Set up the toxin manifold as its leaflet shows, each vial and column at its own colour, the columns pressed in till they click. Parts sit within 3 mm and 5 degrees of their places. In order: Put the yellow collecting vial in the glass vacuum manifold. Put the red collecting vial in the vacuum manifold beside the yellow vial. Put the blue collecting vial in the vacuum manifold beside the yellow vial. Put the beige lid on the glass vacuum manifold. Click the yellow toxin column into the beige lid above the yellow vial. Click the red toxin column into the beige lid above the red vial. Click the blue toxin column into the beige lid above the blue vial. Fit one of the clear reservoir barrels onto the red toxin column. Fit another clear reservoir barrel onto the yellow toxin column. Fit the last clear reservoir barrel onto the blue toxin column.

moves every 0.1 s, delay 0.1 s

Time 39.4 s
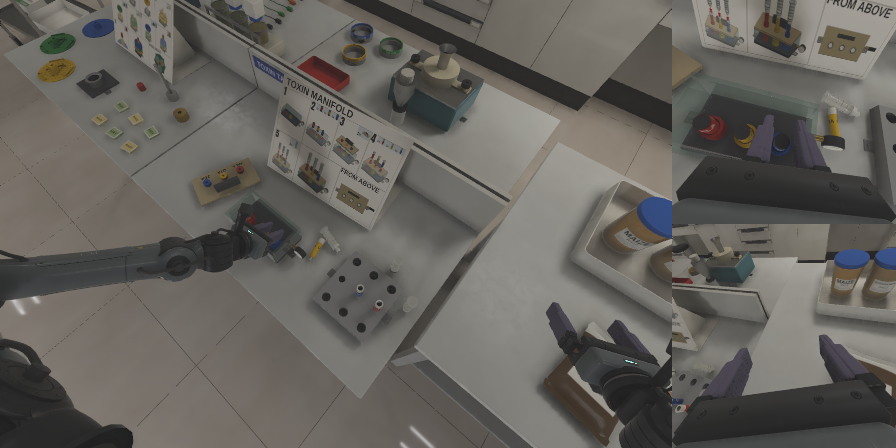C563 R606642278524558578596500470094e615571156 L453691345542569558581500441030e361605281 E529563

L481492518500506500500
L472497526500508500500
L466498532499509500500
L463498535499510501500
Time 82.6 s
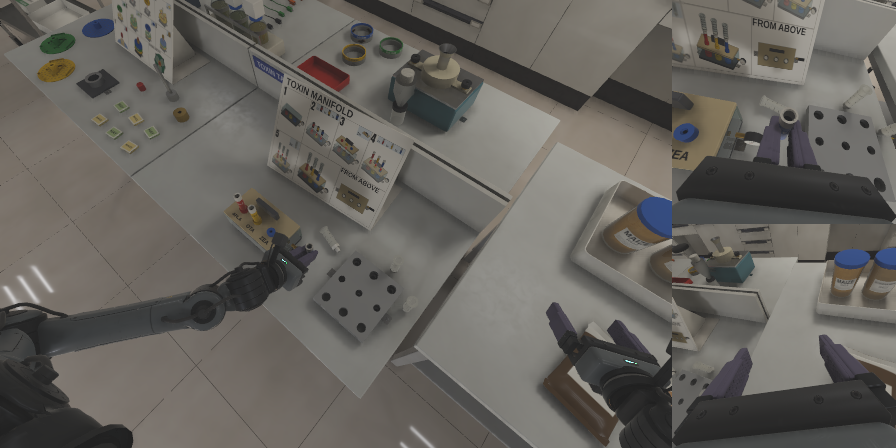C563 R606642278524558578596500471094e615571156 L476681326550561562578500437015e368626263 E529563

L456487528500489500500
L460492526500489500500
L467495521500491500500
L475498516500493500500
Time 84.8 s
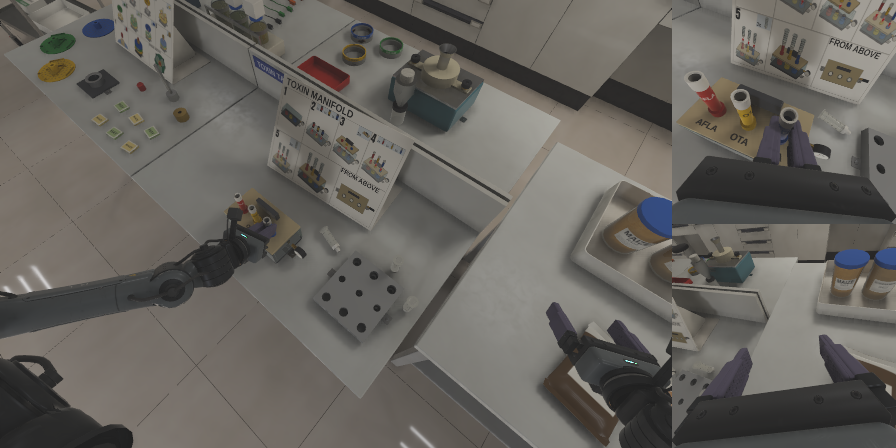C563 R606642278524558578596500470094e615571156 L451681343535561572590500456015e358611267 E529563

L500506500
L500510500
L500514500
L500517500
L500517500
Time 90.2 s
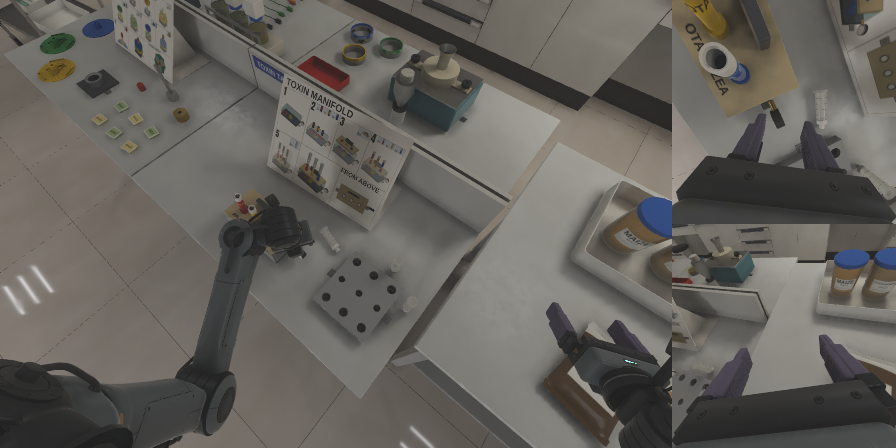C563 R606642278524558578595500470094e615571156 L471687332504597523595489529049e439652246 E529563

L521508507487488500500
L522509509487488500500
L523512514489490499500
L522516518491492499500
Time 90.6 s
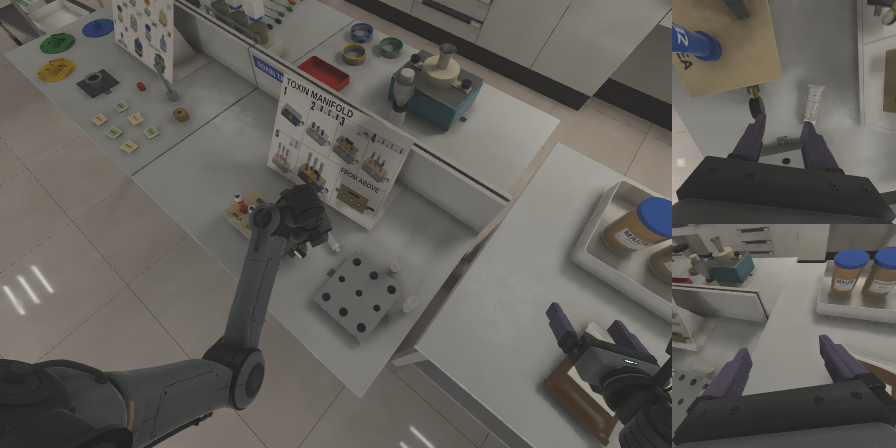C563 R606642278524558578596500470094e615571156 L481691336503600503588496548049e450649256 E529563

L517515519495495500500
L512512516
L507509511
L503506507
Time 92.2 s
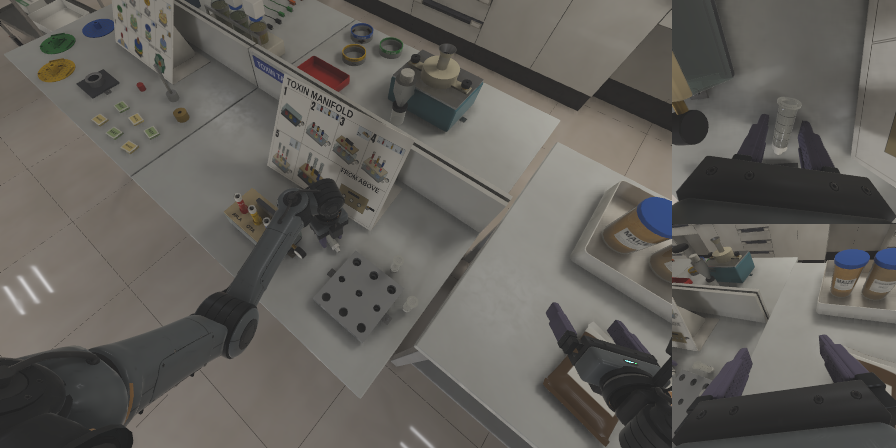C563 R606642278524558578596500470094e615571156 L491708345503600495584500555042e445644275 E529563

hold
hold
L500500500500500500476
hold
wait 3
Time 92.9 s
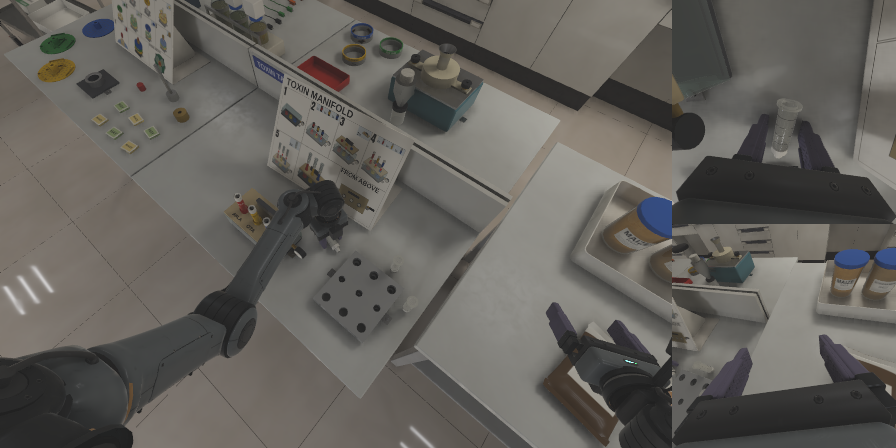C563 R606642278524558578596500470094e615571156 L491709345503600495584500555042e444644275 E529563

hold
hold
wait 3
L499491500501501500500
L497481500503502500500
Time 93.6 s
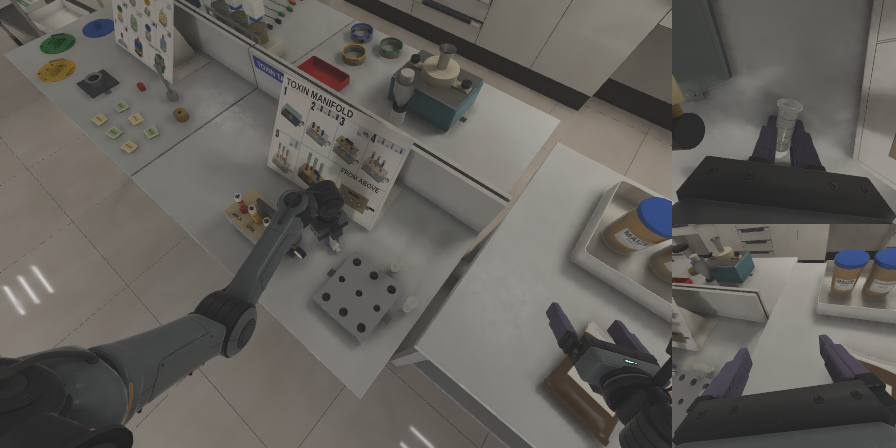C563 R606642278524558578596500470094e615571156 L491709345503600495584500555022e444644275 E529563

L491474501508505500500
L486471502513508500500
L483471502515509500500
L483473502516509500500
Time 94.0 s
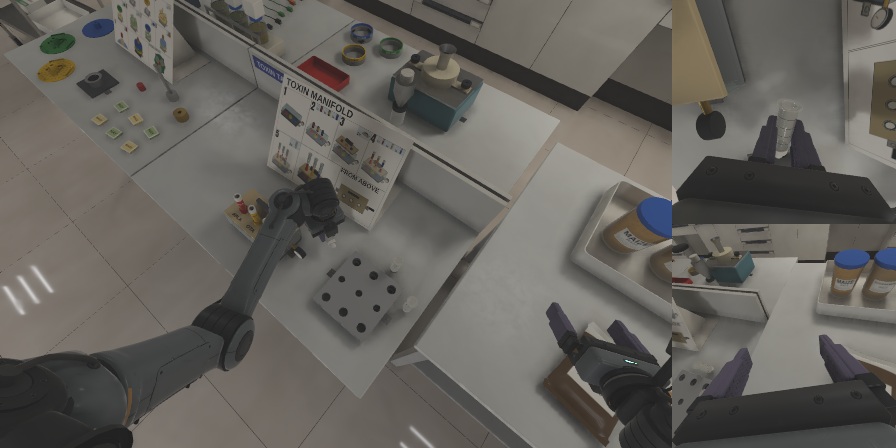C563 R606642278524558578596500470094e615571156 L487699345503600507588494548022e442647268 E529563

L483476502516509500500
L483479502515509500500
L484480502515509500500
L484481502516509500500
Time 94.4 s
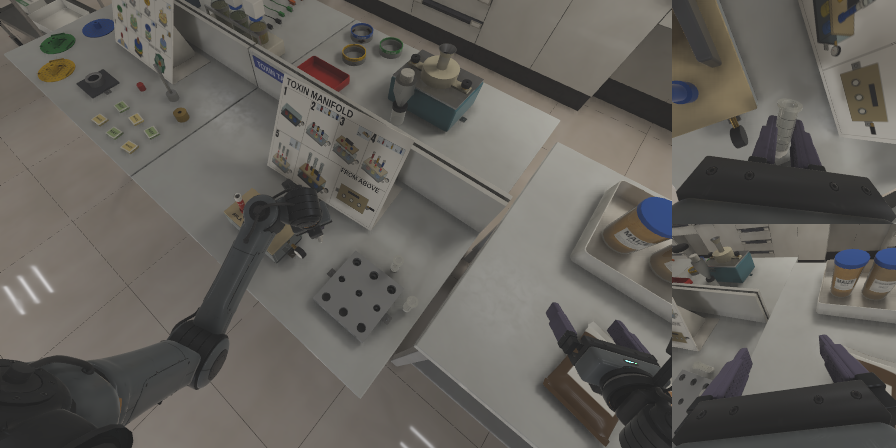C563 R606642278524558578596500470094e615571156 L479688346506595530593484533022e429651262 E529563

L483481502516509499500
L484481502516509499500
L485481501516509500500e422464521
L484482500515509500500e428455520
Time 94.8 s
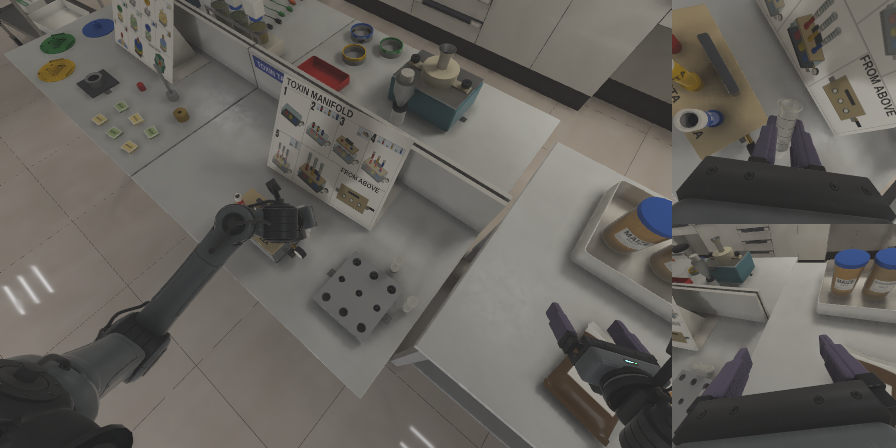C563 R606642278524558578596500471094e615571156 L473679347512585552596478515022e399645267 E529563

L486481500515509499500e434444525
L485480501516509499500e444436529
L484480501516509500500e458441523
L483480500516509500500e471453514
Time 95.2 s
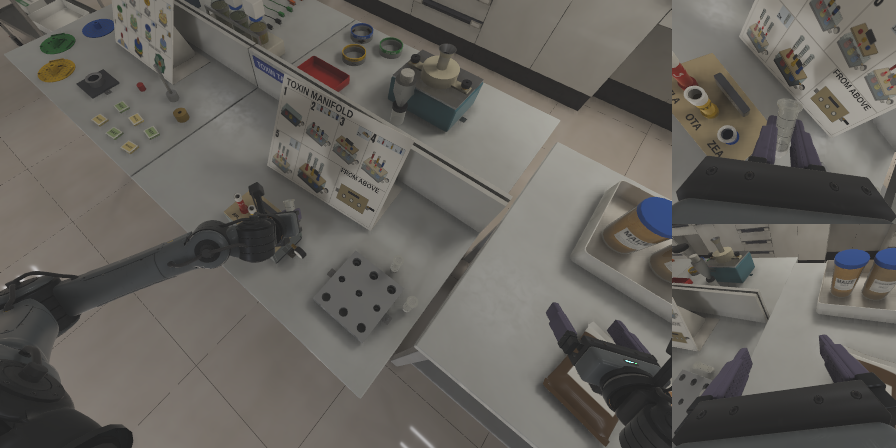C563 R606642278524558578596500471094e615571156 L466671347520571568597476496022e371622278 E529563

L483479501517509499500
L483479501517508499500
L484479501517508500500
L485480501517508500500
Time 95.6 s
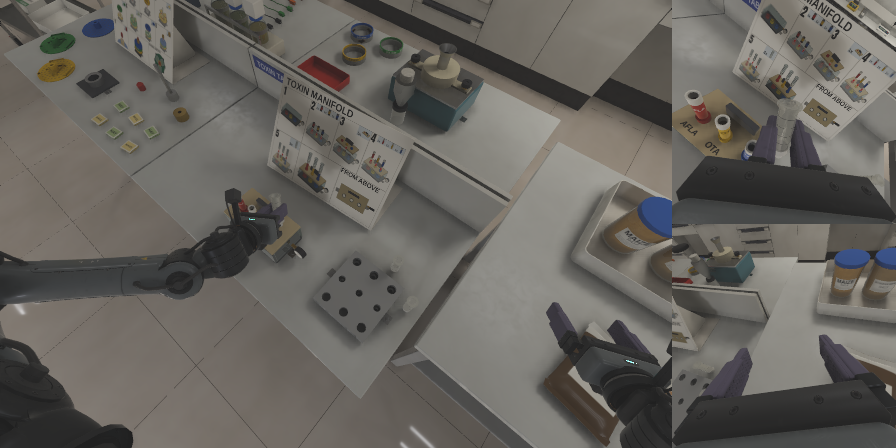C563 R605641278524558578596500471094e615571156 L459662346531553579595479476022e361604281 E529563

L485483501517508499500
L485488500516509499500
L485494499516509500500
L485498498516508500500
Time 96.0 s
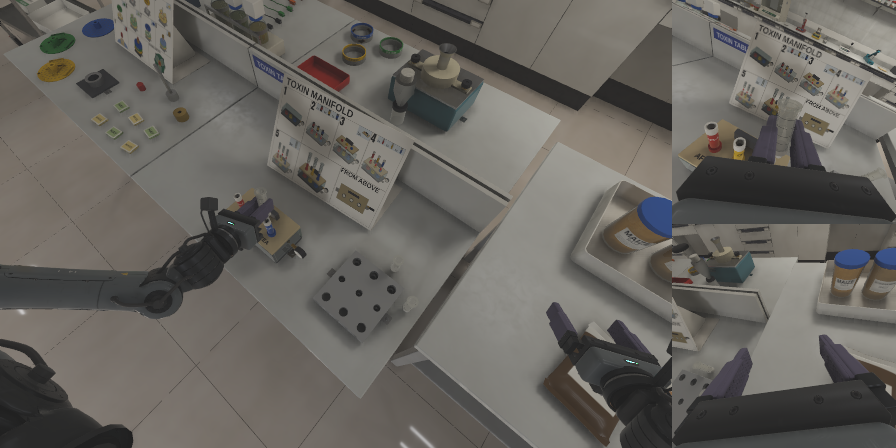C563 R606641278524558578596500470094e615571156 L452654346542532585591487460022e356596280 E529563

L487502498514507499500
L489504499512506499500
L493504499509505500500
L496503499505503500500
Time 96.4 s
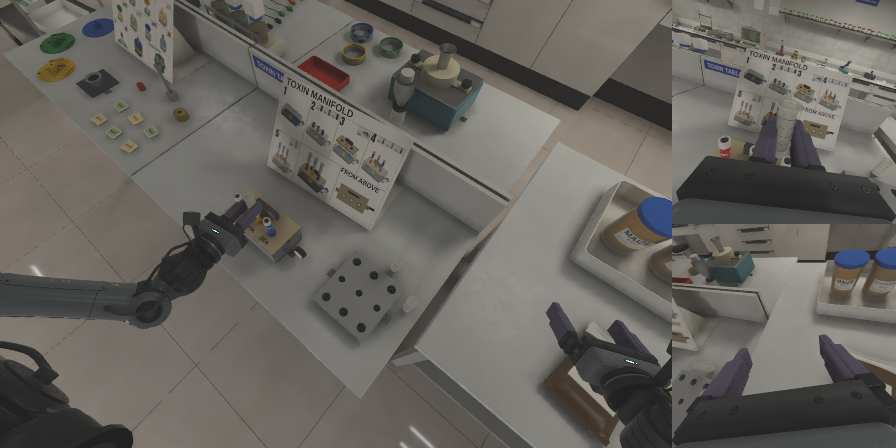C563 R606641278524558578596500470094e615571156 L446655345552514584585497448022e355597278 E529563

L498503499503501500500
L499502500
hold
hold
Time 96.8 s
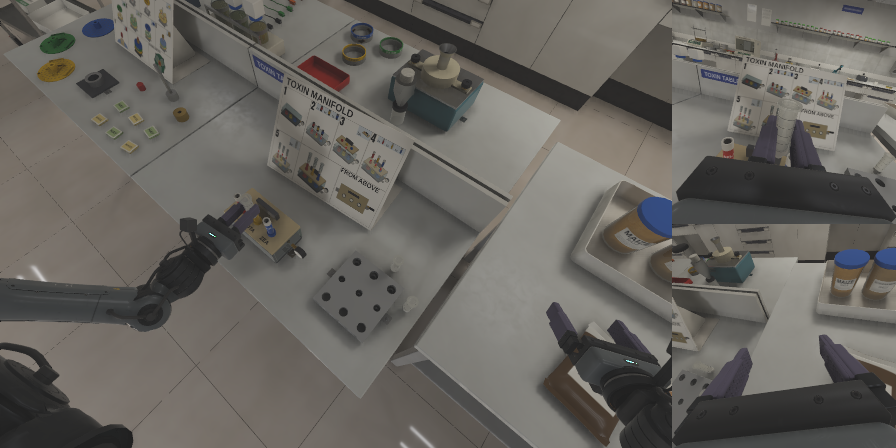C563 R606641278524558578596500470094e615571156 L445656345554509583584500445022e355598277 E529563

hold
hold
hold
L495500506
L490500512
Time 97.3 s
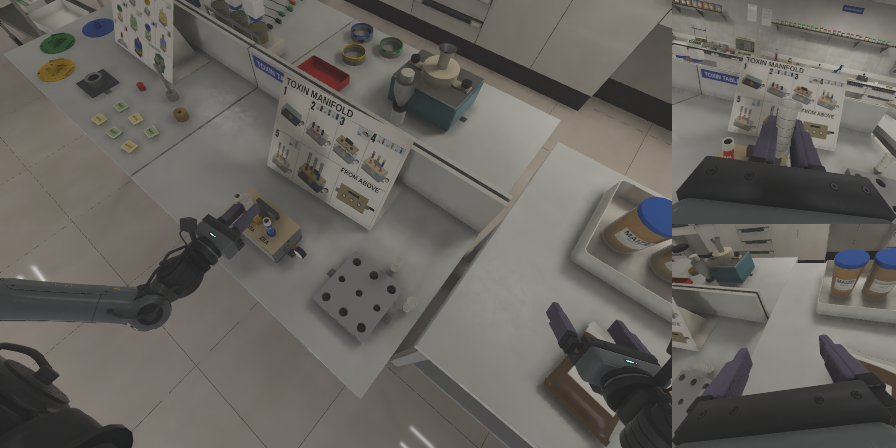C563 R606641278524558578596500470094e615571156 L445656345554509583584500445022e355598277 E529563

L485500518500501500500
L482501522
L480500525
L480500524
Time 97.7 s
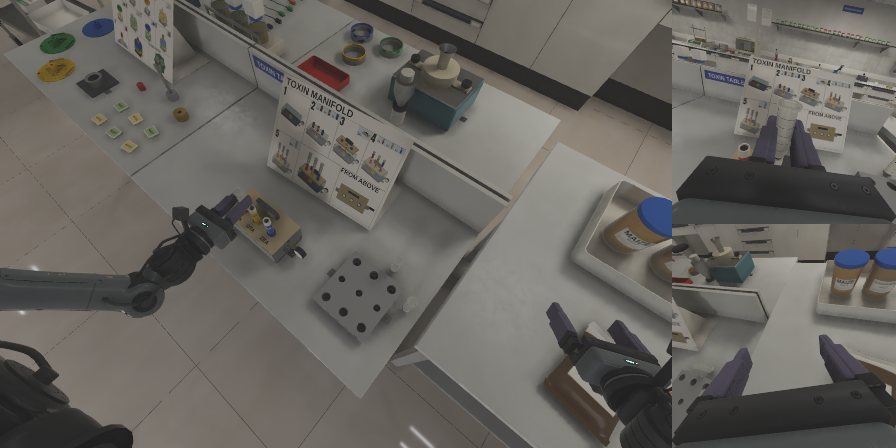C563 R606641278524558578596500470094e615571156 L439656352555509583583500445022e355594279 E529563

L483501520
L488502514
L494505508
L497508504
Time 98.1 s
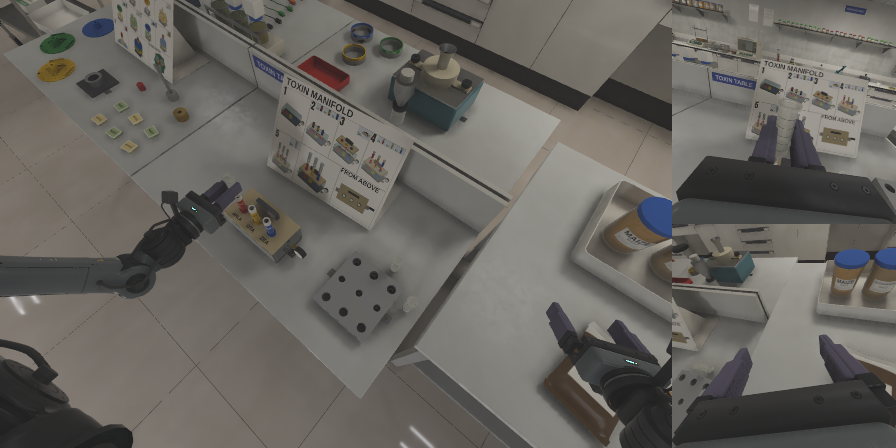C563 R606641278524558578596500470094e615571156 L432657361555509583583500445022e355592280 E529563

L499509501
L500508500
L500509500
L500509500
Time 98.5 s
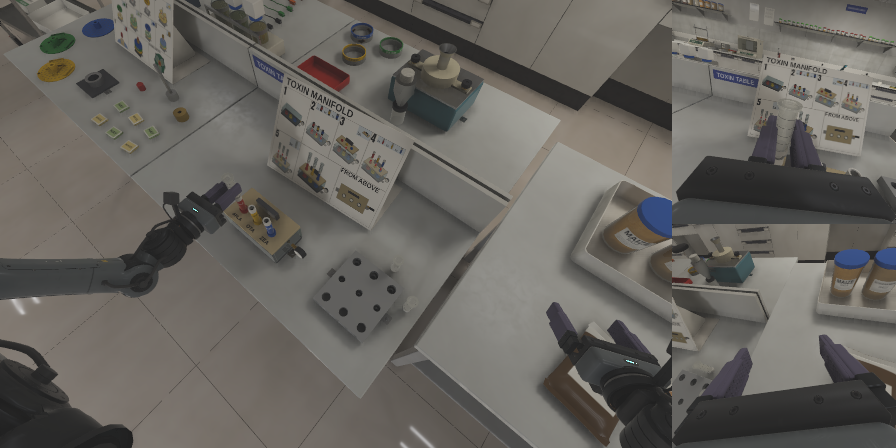C563 R606641278524558578596500470094e615571156 L431660362555509583583500445022e355595279 E529563

hold
hold
L500502499499500500517
hold
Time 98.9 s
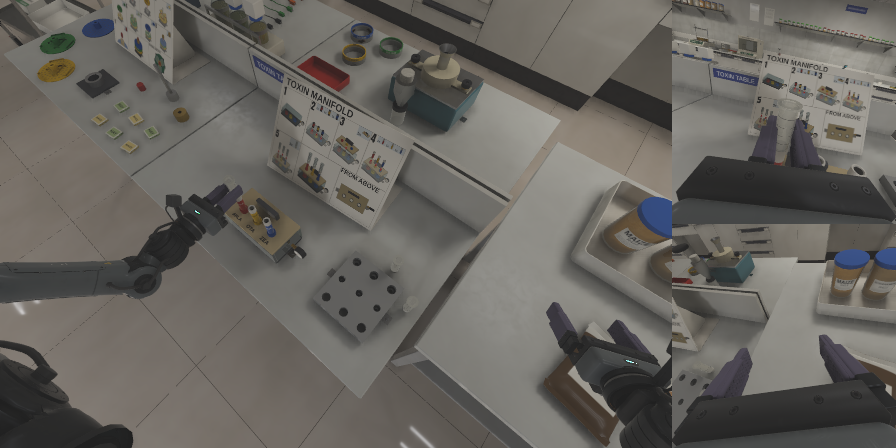C563 R606641278524558578596500470094e615571156 L431662362555509583583500445022e356597279 E529563

hold
L500502499500500501500
hold
hold
hold
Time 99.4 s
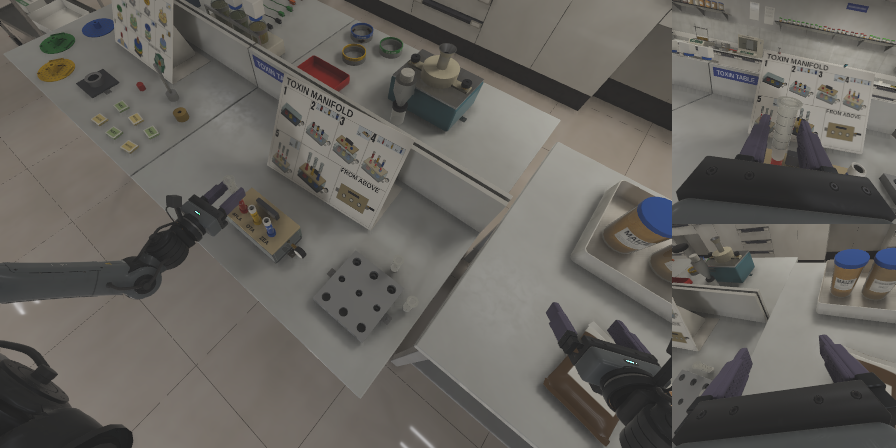C563 R606641278524558578596500470094e615571156 L431663362555509583583500445039e356597279 E529563

hold
L495497493
L490494485
L486492478
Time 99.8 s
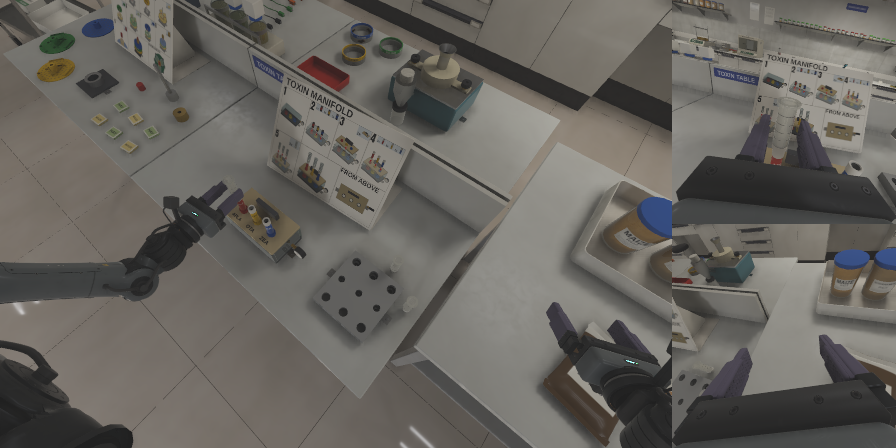C563 R606641278524558578596500470094e615571156 L429662360555509583583500445039e355596279 E529563

L486491475500500500510
L496493478499501500500
L510495483498502501500
L527498486497503503500
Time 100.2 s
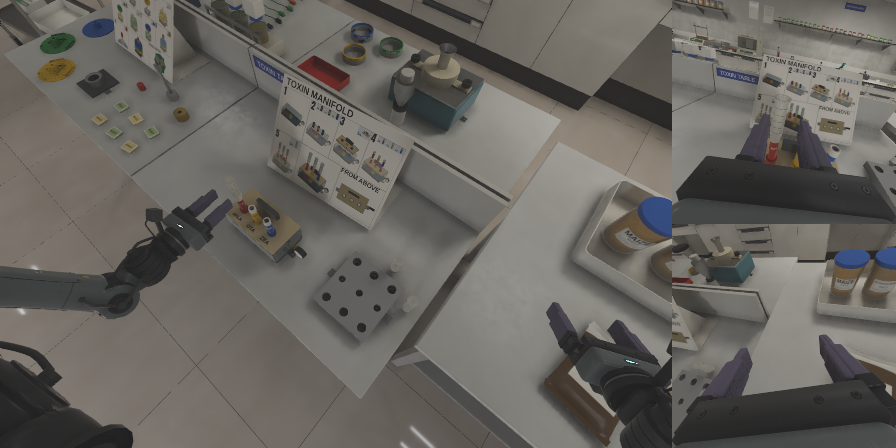C563 R606641278524558578596500470094e615571156 L426658350556511582583500444039e353588279 E529563

L540501488497504504500
L548505488496505504500
L551510486495505505500
L551512486495505505500
